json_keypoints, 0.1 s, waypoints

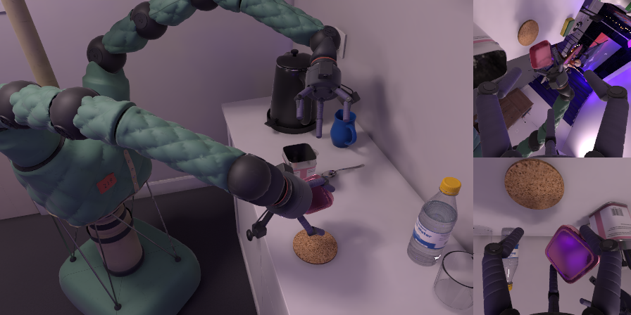R 804 55 100, 27 63 -73, -95 6 -31, 95. L 747 190 216, 36 -81 -47, 89 15 42, 102. Camera 1000 -475 687, -47 63 -62, 83 56 -6
{"right": {"points": [771.0, -20.1, 187.2, 858.1, 51.9, 117.1, 749.0, 58.3, 82.0]}, "left": {"points": [703.9, 286.7, 272.0, 801.5, 199.1, 241.6, 692.4, 180.2, 190.4]}}

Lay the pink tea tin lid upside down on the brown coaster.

{"right": {"points": [774.3, -4.8, 195.0, 860.6, 57.1, 118.4, 766.3, 44.8, 74.1]}, "left": {"points": [703.8, 286.6, 272.3, 801.6, 199.3, 241.6, 692.5, 180.4, 190.4]}}
